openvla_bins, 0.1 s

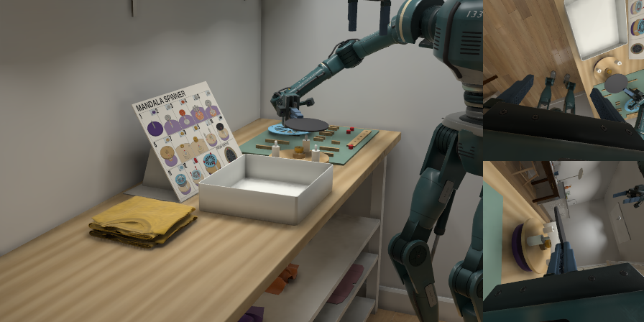R 190 -141 2379, 24 32 -92, 3 -95 -32, 4. L 326 -342 1870, 0 96 28, -52 -24 82, 110. Base. Camera 668, 0 -96 -28

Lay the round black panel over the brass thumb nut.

122 136 121 124 132 128 0 128 128 128 128 128 128 255 128 128 128
